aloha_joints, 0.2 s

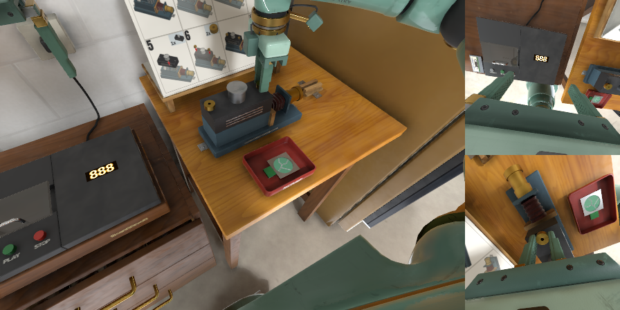R joints 111 53 -94 97 131 -112 3, 539 -290 139, 1 0 -100, -98 21 -1, 24. L joints 121 23 -86 78 151 -130 105, 557 114 265, 0 0 -100, 0 -100 0, 110. Torso joints 230. Base. Camera 179 -33 453, 52 -26 -81, -45 -89 0
[2.104, 0.395, -1.506, 1.368, 2.639, -2.269, 1.832, 1.00, 1.932, 0.918, -1.633, 1.696, 2.291, -1.951, 0.049, 0.22, 0.230, 0.000, 0.000, 0.000]

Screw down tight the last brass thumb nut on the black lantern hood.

[2.105, 0.395, -1.506, 1.368, 2.639, -2.269, 1.832, 1.00, 1.994, 0.914, -1.720, 1.692, 2.302, -1.896, 0.499, 0.00, 0.230, 0.000, 0.000, 0.000]
